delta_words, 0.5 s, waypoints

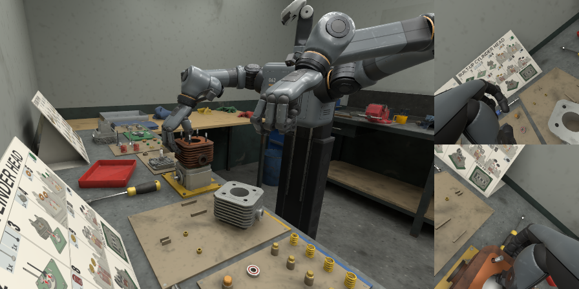R -106 242 738, 20 97 14, -81 24 -53, 18, tips 17 30 124, 25 63 124, 6 65 124, -14 63 121. L 124 122 472, 0 100 1, 83 0 55, 10, tips 18 -28 108, 26 -65 109, 6 -44 74, -13 -40 66. Base. Camera 379, 1 29 96, 100 -4 0

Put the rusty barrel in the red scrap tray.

R right 2 down 2 away 1 tipaway 1 tipright 2 close 15t504532487i499483493m500490496r500496498 L right 0 tipaway 0 open 1t500500500i500500500m500500500r500500500 B500500500
